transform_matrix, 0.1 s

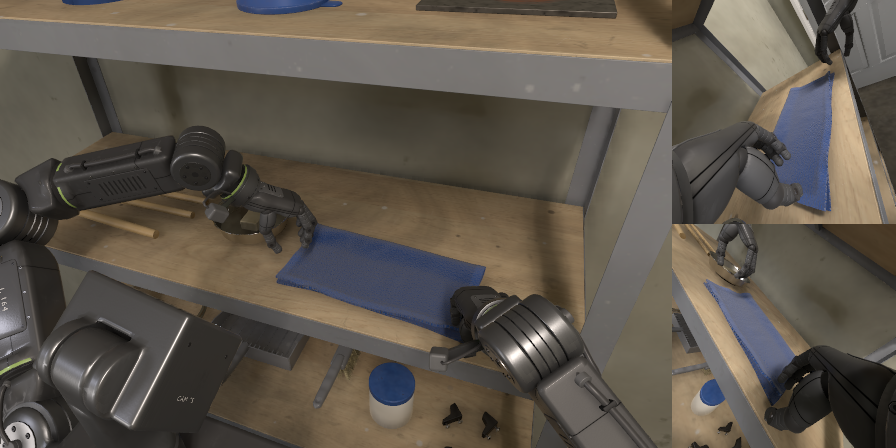R 356 -253 48, 21 10 -97, 90 37 23, 32, tips 13 17 104, 17 62 105, 4 62 105, -10 62 102, -23 63 92. L 427 35 75, 2 -7 -100, -60 79 -7, 31, tips 12 -18 104, 18 -61 106, 3 -61 105, -10 -61 103, -24 -62 92. Camera -87 -274 558, 73 32 -60, 37 -93 -5
right matrix: -0.386 0.899 0.207 0.356 0.922 0.374 0.096 -0.253 0.008 0.228 -0.974 0.048; gripper: 0.032; thumb: 0.013 0.017 0.104; index: 0.017 0.062 0.105; middle: 0.004 0.062 0.105; ring: -0.010 0.062 0.102; little: -0.023 0.063 0.092
left matrix: -0.796 -0.605 0.018 0.427 -0.604 0.794 -0.068 0.035 0.026 -0.065 -0.998 0.075; gripper: 0.031; thumb: 0.012 -0.018 0.104; index: 0.018 -0.061 0.106; middle: 0.003 -0.061 0.105; ring: -0.010 -0.061 0.103; little: -0.024 -0.062 0.092

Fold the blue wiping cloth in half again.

right matrix: -0.466 0.815 0.346 0.336 0.885 0.426 0.188 -0.274 0.005 0.393 -0.919 0.049; thumb: 0.013 0.018 0.104; index: 0.017 0.063 0.105; middle: 0.003 0.062 0.105; little: -0.024 0.063 0.092
left matrix: -0.905 -0.426 0.015 0.443 -0.425 0.900 -0.093 0.036 0.026 -0.091 -0.996 0.077; ring: -0.010 -0.061 0.102
